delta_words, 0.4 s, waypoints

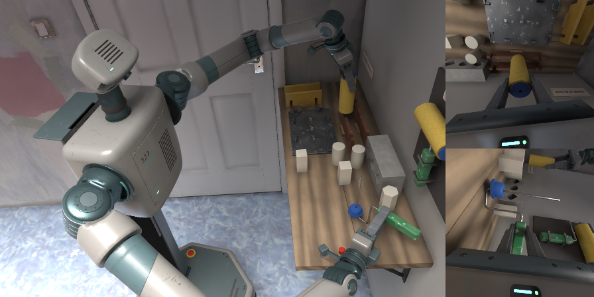R 330 897 613, 67 0 74, 0 -100 0, 29. L 347 766 1107, 31 95 5, -13 -1 99, 53. Base. Camera 997, -11 67 73, 99 16 0

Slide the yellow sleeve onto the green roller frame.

R right 0 tipaway 0 close 10 L left 27 up 36 near 167 cw 23 close 4 B500500500
